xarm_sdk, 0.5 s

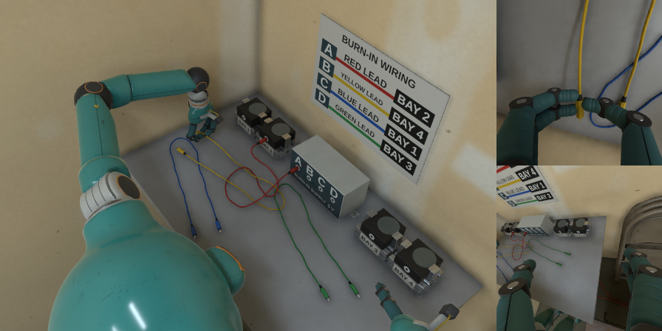R 359 -314 302, 63 38 -68, 25 -93 -28, 126, tips 0 -75 146, 12 74 147, -12 74 147. L 438 545 31, 4 4 -100, -97 -26 -4, 4, tips 0 12 129, 12 -9 130, -12 -10 131. Base. Camera -119 -468 1148, 40 55 -74, 81 -59 0
right.set_servo_cartesian([358.7, -313.7, 301.5, -157.3, -42.8, -0.5])
right.set_gripper_position(850)
right.move_thumb(0.0, -75.0, 145.6)
right.move_index(11.5, 73.8, 146.7)
right.move_middle(-11.5, 73.8, 146.7)
left.set_servo_cartesian([437.7, 545.2, 31.0, -177.5, 1.6, -75.0])
left.set_gripper_position(26)
left.move_thumb(0.0, 11.6, 128.5)
left.move_index(11.5, -8.9, 129.5)
left.move_middle(-11.5, -9.8, 130.6)
base.move(0.0, 0.0, 0.0)

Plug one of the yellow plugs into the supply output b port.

right.set_servo_cartesian([358.5, -313.8, 301.2, -157.3, -42.7, -0.5])
right.move_thumb(0.0, -74.9, 145.6)
right.move_index(11.5, 73.6, 146.8)
right.move_middle(-11.5, 73.6, 146.8)
left.set_servo_cartesian([447.2, 502.4, 98.8, -156.2, 10.7, -93.1])
left.set_gripper_position(0)
left.move_thumb(0.0, -0.3, 121.0)
left.move_index(11.5, 0.7, 124.2)
left.move_middle(-11.5, 1.6, 124.4)
base.move(0.1, 0.0, 0.0)
